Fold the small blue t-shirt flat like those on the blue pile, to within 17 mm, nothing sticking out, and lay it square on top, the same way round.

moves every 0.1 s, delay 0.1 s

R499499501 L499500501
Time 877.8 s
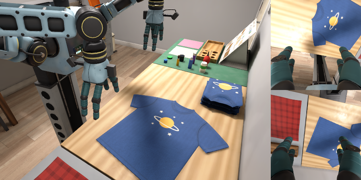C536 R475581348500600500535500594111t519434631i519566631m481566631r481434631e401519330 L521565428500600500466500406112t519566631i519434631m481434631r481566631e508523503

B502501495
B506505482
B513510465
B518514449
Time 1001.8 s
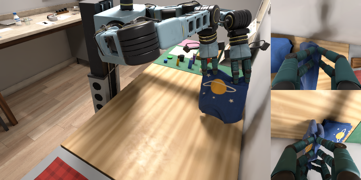C536 R578585400531595502531488594001t519489629i519507628m481508629r481490629e502537349 L603587384517588456458466416002t518510629i519492629m481491629r481509629e572546483

R507499515 L506500515
R507499516e513493509 L507500516
R508499517 L508500517
R508499518 L508501518499501501500
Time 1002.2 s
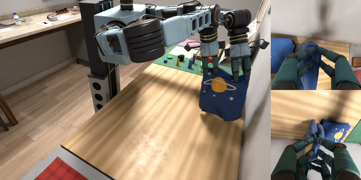C536 R580585404531595502531488594001t519489629i519507628m481508629r481490629e507535352 L605587389516588455458465417002t518510629i519492629m481491629r481509629e576546488

R509500519 L509501519
R510501520499500500500 L510502520
R510501521 L510502520
R510502522 L510502520
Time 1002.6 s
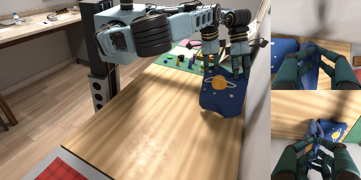C536 R583586409531595501531488594001t519489629i519507628m481508629r481490629e512534356 L608588394515588454457464417002t518510629i519492629m481491629r481509629e578547494

R511502522 L511502521499500500500
R511502522 L511503521
R511503522 L511504522499501501500
R511504522499500500500 L511505522499501501500
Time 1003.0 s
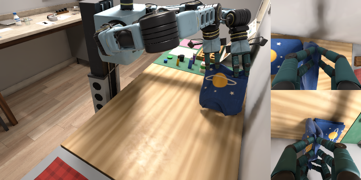C536 R587587415531595501531489594001t519489629i519507628m481508629r481490629e518533360 L611589400515587454457464417002t518510629i519492629m481491629r481509629e581548500

R511505522 L511506522498500501500
R511507522 L512507521
R511509522499500499500 L512509521
R512512522499500499500 L512512520498500500500
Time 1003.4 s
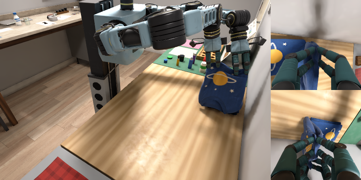C536 R590588421530595500532490594001t519489629i519507628m481508629r481490629e522534364 L615590406514587452457462418002t518510629i519492629m481491629r481509629e582549505

R512515521498500499500 L512515520
R512516521 L512517520498500501500
R512517520 L512518520
R512518520499500499500 L512518519498500501500
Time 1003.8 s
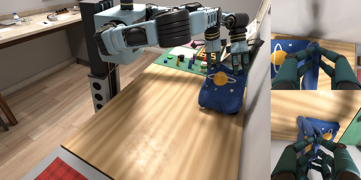C536 R594593427530595499532491594001t519489629i519507628m481508629r481490629e527535370 L619594412514586451457460419002t518510629i519492629m481491629r481509629e583552511

R512519519498500499500 L512518519498499500500
R512519519 L512518518498499500500
R511519519 L512518518498499500500
R511518519499500498500 L512518517
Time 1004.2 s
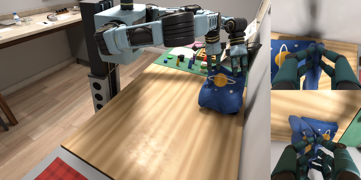C536 R598599433530595497532493595001t519489629i519507628m481508629r481490629e532537376 L623600418513585449458459419002t518510629i519492629m481491629r481509629e584555516

R511517518499500498500 L511518516498500499500
R511517517499500498500 L511517516498500499500
R511517516499500498500 L511516515497499499500
R510516516499500498500 L511516515
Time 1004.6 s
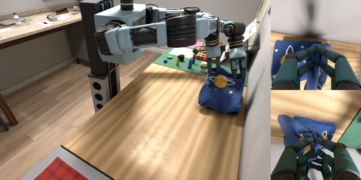C536 R602604438531595496532493595001t519489629i519507628m481508629r481490629e536540382 L627606423514584448458457420002t518510629i519492629m481491629r481509629e584559520

R510516515499500498500 L510516514498499499500
R510515515498500498500 L510516514498499499500e500505507
R509515514 L510514513e499506507
R509514514499499498500 L510513512498499499500e499506506
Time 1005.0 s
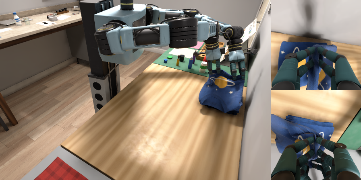C536 R606610442533594495532494595001t519489629i519507628m481508629r481490629e539543388 L630611428515583446459456421002t518510629i519492629m481491629r481509629e584562524

R509513514499499498500 L509512512
R508512513 L508512511
R507511513499500498500 L507511511498500499500
R507510512 L507510511
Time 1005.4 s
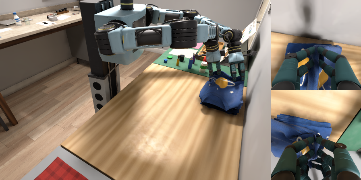C536 R609614446534594494532495595001t519489629i519507628m481508629r481490629e541546394 L634615432515582445459455421002t518510629i519492628m481491629r481509629e584563526

R506509511499500498500 L507509510
R506508510 L506508509499499500500
R505507509499500499500 L506507507499499500500
R504506508 L505506506
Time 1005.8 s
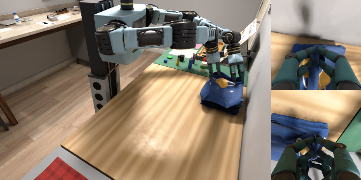C536 R612618450535594493532496595001t519489629i519507628m481508629r481490629e542549398 L636618435516581444458454422002t518510629i519492628m481491629r481509629e583565528

R502504506499500499500
hold
hold
hold
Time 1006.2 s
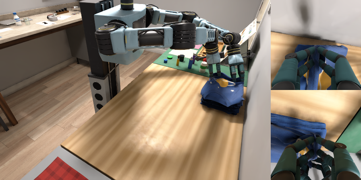C536 R613619452535593492532496595001t519489629i519507628m481508629r481490629e543550401 L638620437516581443459453422002t518510629i519492628m481491629r481509629e583566529

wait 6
R499499501 L499500501
R500500502500500501500 L500501502
R502501504 L501502503499500500500
R503502506499499502500 L502503504
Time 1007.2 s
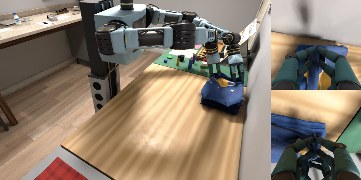C536 R613620452535593492532496595001t519489629i519507628m481508629r481490629e543551402 L638620437516581443459453422002t518510629i519492628m481491629r481509629e583566529

R503502507499499502500 L503503505498499500500
R503503508499499502500 L504503506
R503503509500499502500 L504504507
R503503508500499502500 L503504507499500500500
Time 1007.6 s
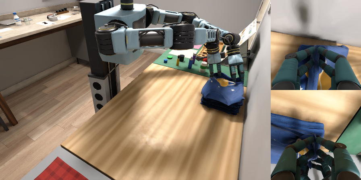C536 R615621454532594491531498595001t519489629i519507628m481508629r481490629e543552406 L639621439516580442460452422002t518510629i519492628m481491629r481509629e583567530

R504503508500499502500 L503504507499500500500
R504503507499499502500 L503503506498500500500
R503503507499499502500 L503502505
R502502506 L502501504
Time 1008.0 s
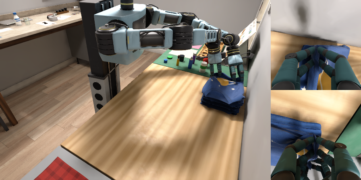C536 R617622456529595491531499595001t519489629i519507628m481508629r481490629e543555412 L641622441516579441460451423002t518510629i519492628m481491629r481509629e582568532

R500501504500499501500
hold
L499500500
hold
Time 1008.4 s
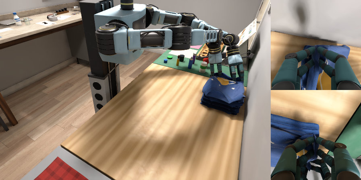C536 R617623458528596491530500595001t519489629i519507628m481508629r481490629e543556414 L641623442516579441460450423002t518510629i519492628m481491629r481509629e582569532

hold
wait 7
R499499500t499521488i500470480m500468478r500533477 L499499499500500501500t500479488i500531478m500531479r500468477
Rt499510495i500485492m500483490r500519490 Lt500490495i500517491m500517491r500482490
R499499500501500499500t500494501i500506501m500504500r500497500 Lt500506500i500495500m500496500r500504499
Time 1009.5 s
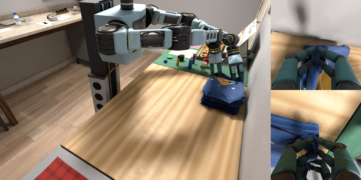C536 R617623458528596491530500595001t519489629i519507628m481509629r481490629e543556414 L641623442515579441460450423002t518510629i519492628m481491629r481509629e582569532

R499498500502500499500t500488502i500516503m500514502r500487502 L499499500t500513502i500485503m500486503r500513502
R499498501503500499500t500487502i500519503m500516502r500485501 L500498501501500500500t501513502i500483503m500484503r500515502
R499498501503500499500t500490501i500514502r500487501 L500498502502500499500m500486502r500513502
R499497502503500499500t500496500i500506501m500506500r500495500 L500497503503500499500t500503501i500495501m500495501r500506501
